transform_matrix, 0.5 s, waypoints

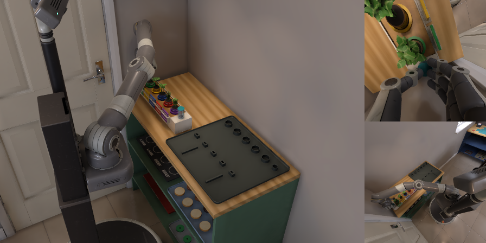R 424 656 119, 0 0 -100, -95 32 0, 8, tips 0 -17 176, 30 13 178, 0 14 178, -30 17 178. Base. Camera -47 -1231 1309, 27 73 -62, 94 -35 0
matrix: -0.317 -0.949 -0.003 0.424 -0.949 0.317 0.004 0.656 -0.002 0.004 -1.000 0.119; gripper: 0.008; thumb: 0.000 -0.017 0.176; index: 0.030 0.013 0.178; middle: 0.000 0.014 0.178; ring: -0.030 0.017 0.178
base: 0.000 0.000 0.000

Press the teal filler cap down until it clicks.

gripper: 0.000; thumb: 0.000 -0.010 0.176; index: 0.030 0.007 0.178; middle: 0.000 0.007 0.178; ring: -0.030 0.010 0.178
